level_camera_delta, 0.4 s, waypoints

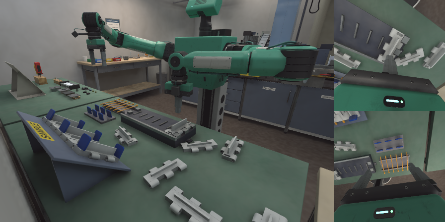R -373 102 944, 0 100 0, -75 0 66, 110. L 49 274 683, 0 100 -1, 91 0 -41, 0. Base. Camera 409, 0 38 93, 100 0 0

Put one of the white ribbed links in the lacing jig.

R500500500 L515504484500456500526 B500500500
